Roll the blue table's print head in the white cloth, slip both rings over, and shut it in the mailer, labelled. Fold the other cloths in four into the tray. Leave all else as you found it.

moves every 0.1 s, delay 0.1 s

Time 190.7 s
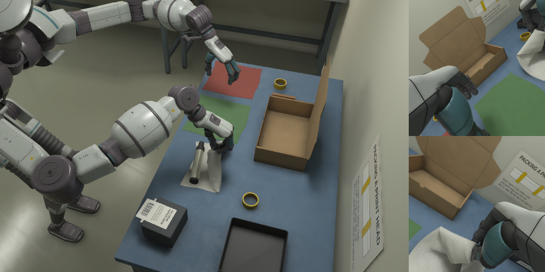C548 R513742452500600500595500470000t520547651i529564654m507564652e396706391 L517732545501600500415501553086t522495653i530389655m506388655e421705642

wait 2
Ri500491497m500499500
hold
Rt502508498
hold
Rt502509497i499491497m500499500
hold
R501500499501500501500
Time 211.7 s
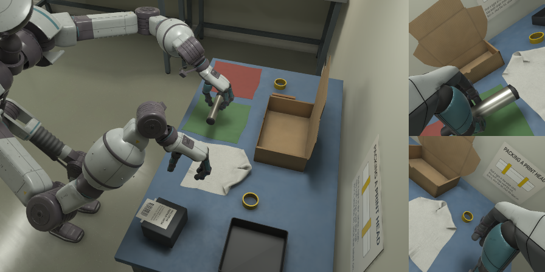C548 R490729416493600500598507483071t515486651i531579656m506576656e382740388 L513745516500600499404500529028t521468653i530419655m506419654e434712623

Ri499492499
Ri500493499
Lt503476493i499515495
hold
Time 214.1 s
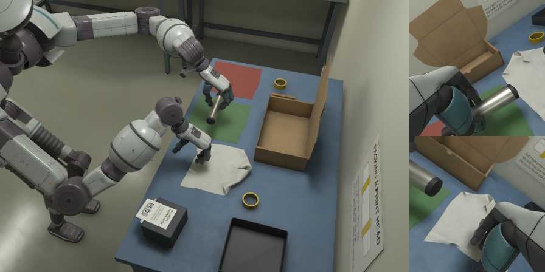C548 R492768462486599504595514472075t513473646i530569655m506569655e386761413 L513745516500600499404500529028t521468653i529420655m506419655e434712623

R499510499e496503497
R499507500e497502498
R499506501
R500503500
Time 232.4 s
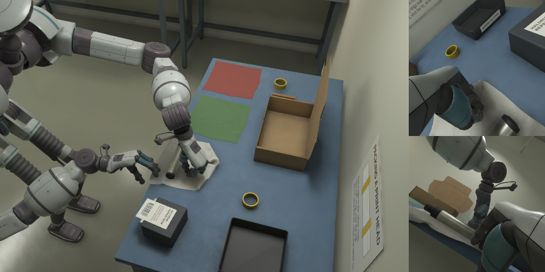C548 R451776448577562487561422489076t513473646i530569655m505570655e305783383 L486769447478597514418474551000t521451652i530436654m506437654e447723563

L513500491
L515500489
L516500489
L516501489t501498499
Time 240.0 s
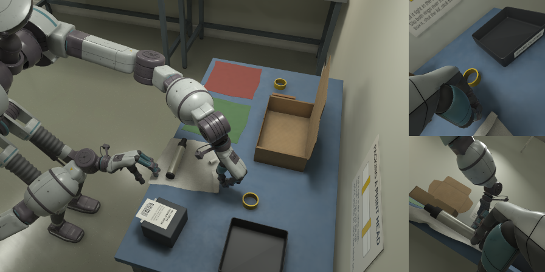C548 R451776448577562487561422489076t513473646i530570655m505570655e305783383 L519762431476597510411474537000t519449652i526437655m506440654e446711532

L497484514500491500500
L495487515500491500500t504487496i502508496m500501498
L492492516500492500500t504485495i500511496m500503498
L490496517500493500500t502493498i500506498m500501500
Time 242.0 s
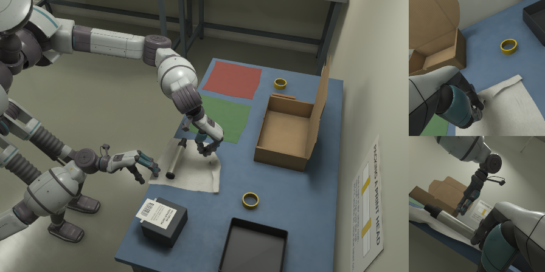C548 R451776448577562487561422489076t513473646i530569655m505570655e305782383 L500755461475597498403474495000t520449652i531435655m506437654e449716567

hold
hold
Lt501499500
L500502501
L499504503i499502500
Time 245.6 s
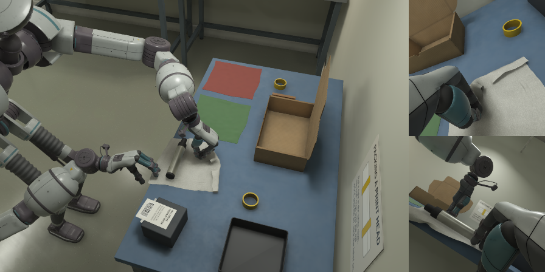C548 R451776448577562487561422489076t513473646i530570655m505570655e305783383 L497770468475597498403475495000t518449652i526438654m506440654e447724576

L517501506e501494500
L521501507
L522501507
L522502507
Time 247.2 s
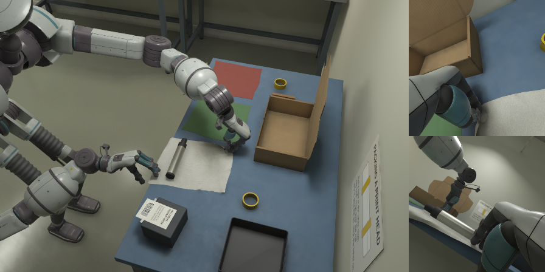C548 R451776448577562487561422489076t513473646i530569655m505570655e305782383 L529769477474597498404474495000t518449652i526438654m506440654e449718568

L511488494500502499500
L505484490500504499500
L499483488500505500500
L496482488500506500500t505490497i503507497m501500499
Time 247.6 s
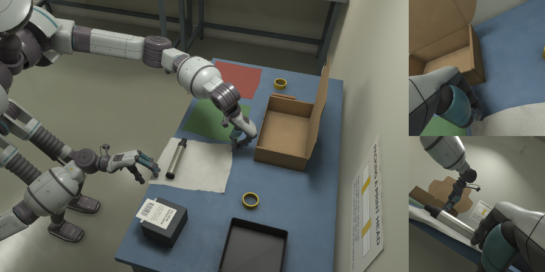C548 R451776448577562487561422489076t513473646i530569655m505570655e305782383 L533764474475597499403474498000t518449652i526438654m506440654e449714564

L495483488500506500500i503505497
L494484487500506500500t504490497i503506497m500500499e502489494
L493486486500506500500t503489496
L490489485500506500500t502497499i501503499m499500500
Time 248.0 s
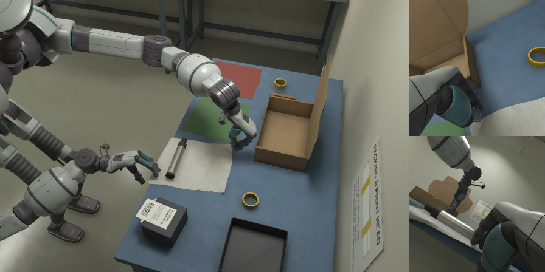C548 R451776448577562487561422489076t513473646i530569655m505570655e305782383 L531758469474597501404474506000t519448652i530436654m506437654e450710561

L487493485500506500500t501501500i500501500m500499500
L485495486500505500500
L484497486500505500500i500501500
L483498486500506500500
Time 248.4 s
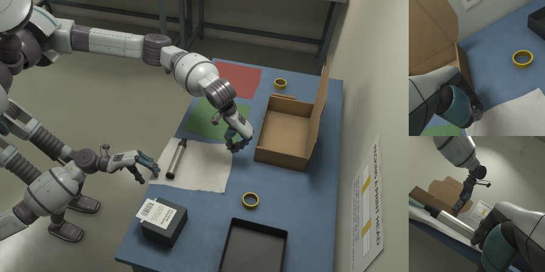C548 R451776448577562487561422489076t513473646i530569655m505570655e305782383 L525754463475597503404475514000t520449652i530435655m506437654e450711560

L483498485500506500500i500501499
L483498485500506500500
L483498485500506501500
L484498486500505501500e500498497
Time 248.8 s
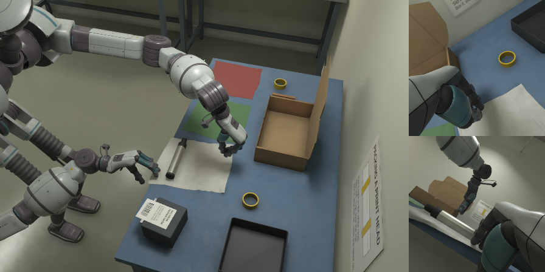C548 R451776448577562487561422489076t513473646i530569655m505570655e305782383 L519754457476597505406475522000t520449652i531435654m506436654e450711559

L485498487500505500500m500501500
L488499490500504500500
L492499493
L496500497500501501500
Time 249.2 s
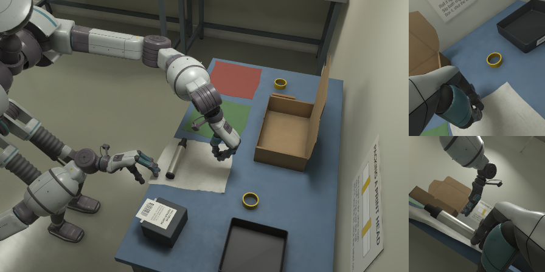C548 R451776448577562487561422489076t513473646i530569655m505570655e305783383 L513753453476597507407475527000t520449652i531435654m506437654e450711558

hold
Lt501499500
L501500500
Li500502500
L498500501499500498500
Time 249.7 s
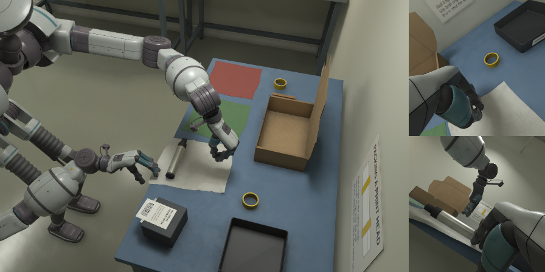C548 R451776448577562487561422489076t513473646i530569655m505570655e305783383 L513753452475597507407474528000t520449652i531435654m506437654e450711557

L493499505499501496500
L485499511498501493500i499502499
L477497517496502490500
L470497522495502487500e496509551
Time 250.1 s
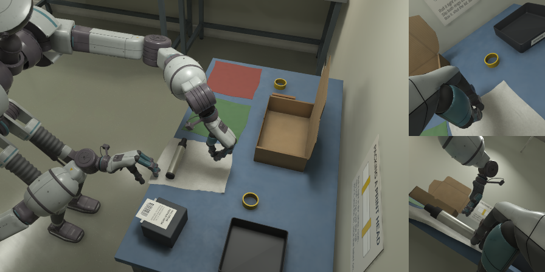C548 R451776448577562488561422489076t513473646i530569655m505570655e305783383 L509753455482598506406482529000t520449652i530436655m506437654e450714567

L467496525494502485500
L464497525494503484500
L464498525494503484500
L464498525494503484500e487509547
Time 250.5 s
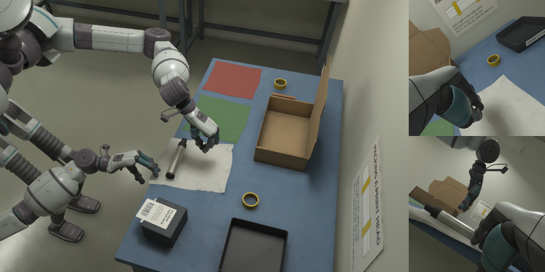C548 R451776448577562488561422490076t513473646i530569655m505570655e305782383 L496751464505600498406505533000t520449652i530436655m506437654e446718589

L465499525495502484500
L467500524494502484500
L469504521494502485500
L473509519494502485500e483516532
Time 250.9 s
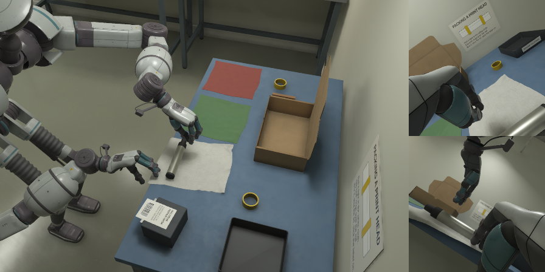C548 R451776448577562488561422489076t513473646i530569655m505570655e305782383 L483750473527595489411530535000t520449652i530436655m506437654e440723605

L476513515494501484500e483518527
L479516513494501484500
L479517513493501484500
L480518514493501484500
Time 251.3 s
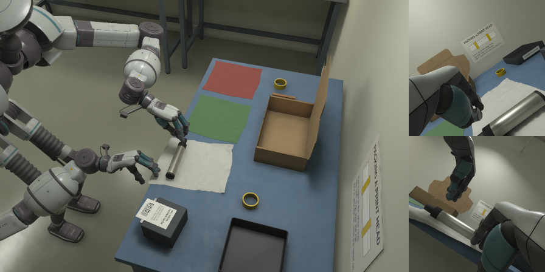C548 R451776448577562488561422489076t513473646i530569655m505570655e305782383 L474754479547586480421551533000t520449652i530436655m506437654e432731616

L479518513493501483500e479525520
L481518512494501484500
L482517511494501485500
L485514510495500487500
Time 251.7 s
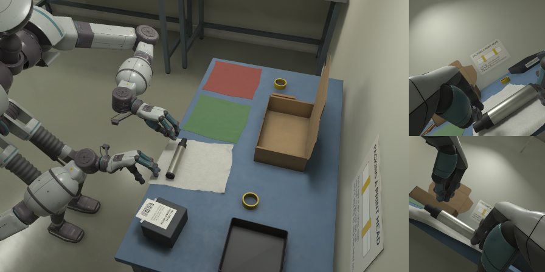C548 R451776448577562488561422489076t513473646i530569655m505570655e305783383 L467760484564571471435570528000t520449652i530436655m506437654e424740624

L489512507496500490500
L494507503498500494500
L499504501
hold
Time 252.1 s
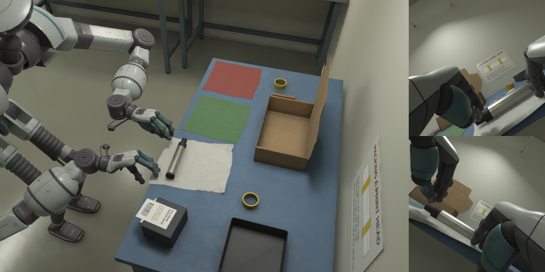C548 R451776448577562487561422489076t513473646i530569655m505570655e305783383 L463763486572561468444579525000t520449652i530436655m506437654e420745626

hold
hold
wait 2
Lt501511500i500494501m500495500
Lt500517502
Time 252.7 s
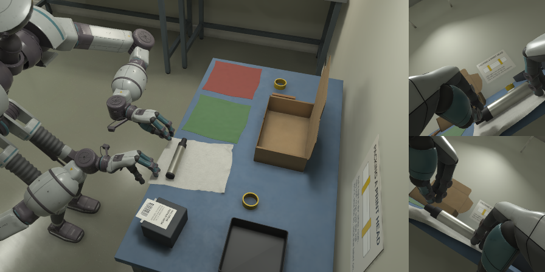C548 R451776448577562487561422489076t513473646i530569655m505570655e305783383 L463763486572561468444579525000t520451652i530435655m506436654e420745626

Lt498521503i500496500
Lt496525502
Lt496524501i500501499
Lt496524500i500501500
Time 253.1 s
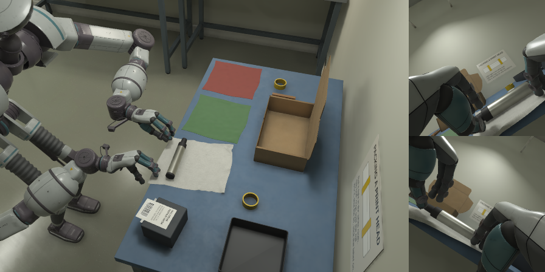C548 R451776448577562487561422489076t513473646i530569655m505570655e305783383 L463763486572561468444579525028t517480655i530431655m505432654e420745626

Lt496524497
Lt496523496
Lt497520495
Lt498514497
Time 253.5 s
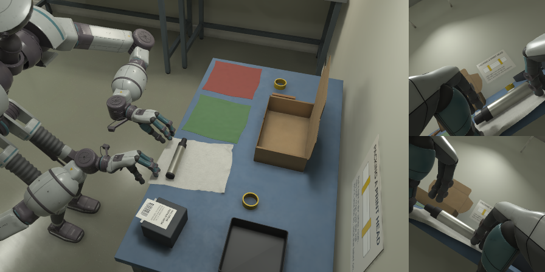C548 R451776448577562487561422489076t513473646i530569655m505570655e305783383 L463763486572561468444579525056t512509652i530432655m505432654e420745626

Lt499512496
Lt499511496
Lt499510496
L499502500t499507497
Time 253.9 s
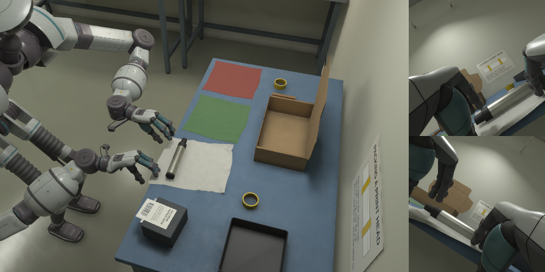C548 R451776448577562487561422489076t513473646i530569655m505570655e305783383 L463763486572561468444579525070t511523647i530432655m505432654e420745626

L499504500
L498507499e500501498
L497511498e500503497
L496514497e498506496
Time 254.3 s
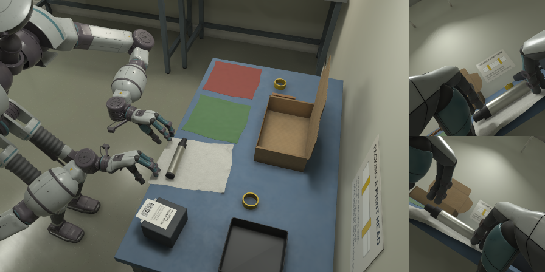C548 R451776448577562487561422489076t513473646i530569655m505570655e305782383 L462765486572561468444579525073t510526646i530432655m505432654e420745625

L495517497e497509496
L496516498e497508497
L497516498e497508498
L499513499e497506499
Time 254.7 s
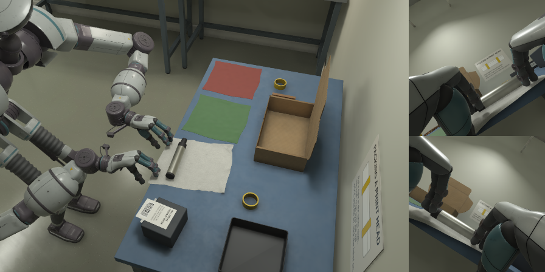C548 R451776448577562487561422489076t513473646i530569655m505570655e305782383 L461772485572561468444579525074t510526646i530432655m505432654e418749624

L499510499e498504499
L500506500
L500504500
hold
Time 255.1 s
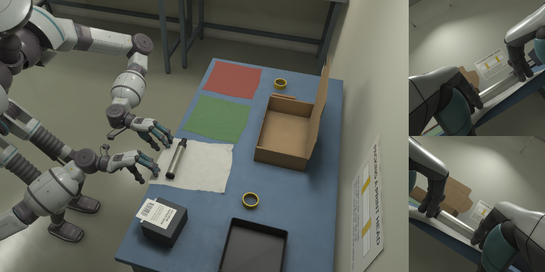C548 R450776448577562487561422489076t513473646i530569655m505570655e305782383 L460774485573561468444579525075t510526645i530431655m505430655e418750624

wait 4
L502503500
hold
L504503499
L505503499
L505503499
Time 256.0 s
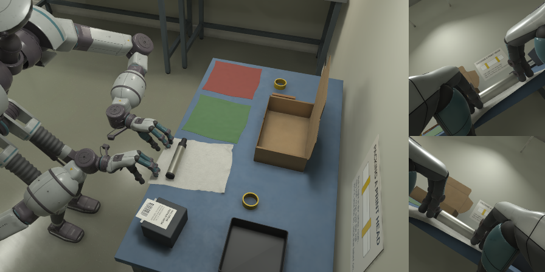C548 R450776448577562487561422489076t513473646i530569655m505570655e305782383 L461774485573561468444579525075t510526645i530430655m505430655e418750623

L505503499
L505503499
hold
hold
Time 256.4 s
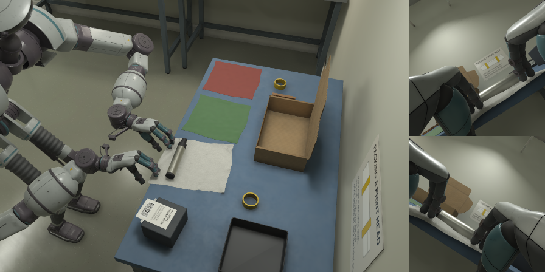C548 R450776448577562487561422489076t513473646i530569655m505570655e305782383 L462774485573561468444579525075t510526645i530430655m505430655e418750623

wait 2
L503503500501500502500
L504502499501500504500
L505502499502500506500
L505501499503500507500
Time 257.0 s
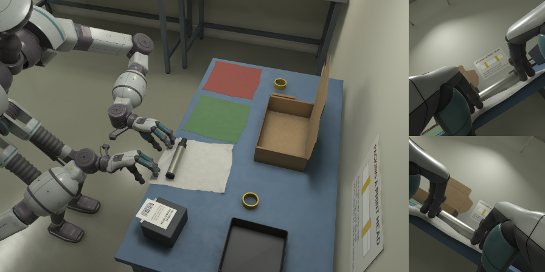C548 R450776448577562487561422489076t513473646i530569655m505570655e305782383 L463774484571563468442578525075t510526645i530431655m505430655e419749623

L505501499503500507500
L504502499503500506500
hold
hold
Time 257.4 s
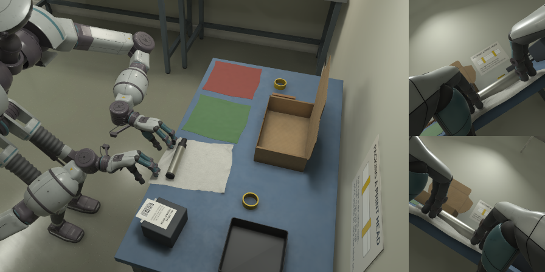C548 R450776448577562487561422489076t513473646i530569655m505570655e305782383 L464773484566569471437572528075t510526645i530431655m505430654e421747623

Lm501502500
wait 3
Lt502485506
Lt503486505
Lt504477507
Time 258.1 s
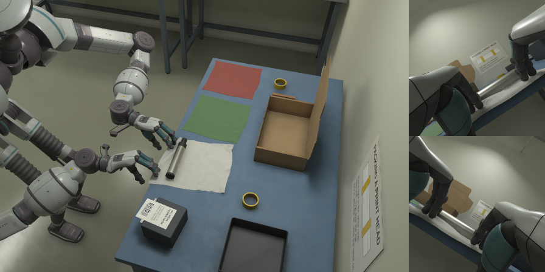C548 R450776448577562487561422489076t513473646i530569655m505570655e305782383 L464773484566570471436572528068t511519648i530431655m506430655e421747623

Lt504478505
Lt503478504
Lt503482502
Lt502485500
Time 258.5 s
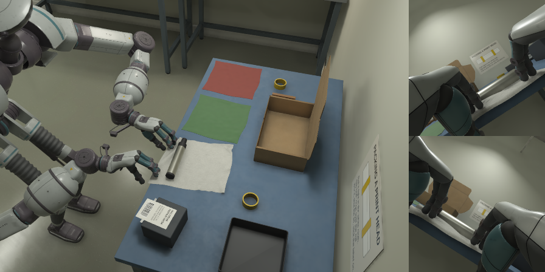C548 R450776448577562487561422489076t513473646i530569655m505570655e305782383 L464773484566570471436572528042t515493655i530431655m506430655e421747623

Lt502488499
Lt502489499
Lt502490499
hold
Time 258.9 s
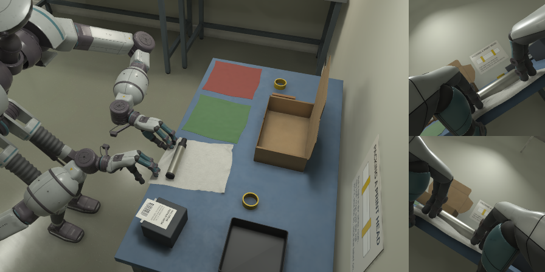C548 R450776448577562487561422489076t513473646i530569655m505570655e305782383 L464773484566570471436572528026t518477654i530431655m506430655e421747623

hold
Lt500499499
Lt501491500
Lt501491500
hold
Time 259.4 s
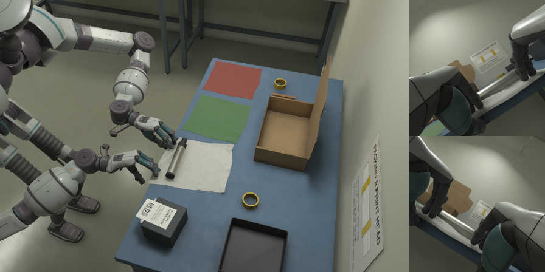C548 R450776448577562487561422489076t513473646i530569655m505570655e305782383 L464773484566570471436572528017t519468653i530431655m506430655e421747623

hold
Lt501496499
Lt502494498
Lt502494498
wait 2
Lt501498500
hold
Lt502497500
Lt502496500
Lt503496500
L502503499501500502500
L502503499501500503500t502498501
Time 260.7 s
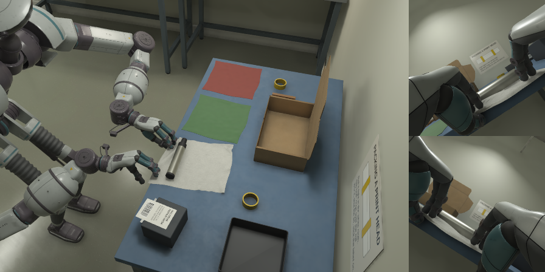C548 R450776448577562487561422489076t513473646i530569655m505570655e305782383 L463773484565570471436572529011t522461653i530430655m506429655e421746623

L502502499502500505500t502500501e505493498
L502502500502500507500t501503501
L501502500503500507500t500506501
L499502500503500507500t499508500
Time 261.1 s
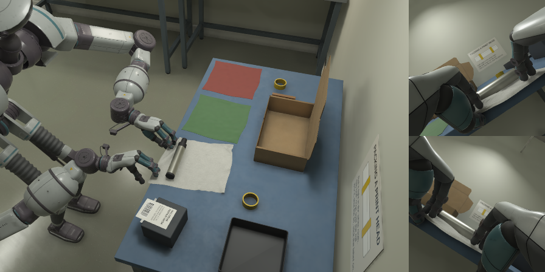C548 R451776448577562487561422489076t513473646i530569655m505570655e305782383 L464773484561575473432567530013t523463654i530431655m506429655e422744622

L497502501503500506500t498503499
L496502501502500506500t498498499
L496502501t498495499m500504499
L497503501501500503500
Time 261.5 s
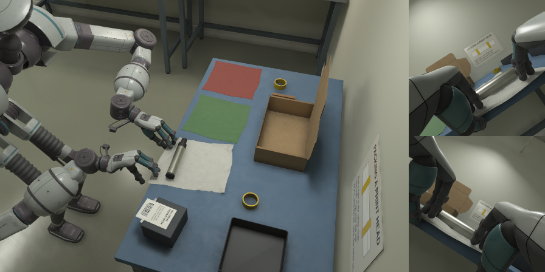C548 R450776448577562487561422489076t513473646i530569655m505570655e305782383 L462773485556579475428561532016t521466654i530431655m506428656e423742622

hold
Lm500504498
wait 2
Lt500499500
Lt498513500
hold
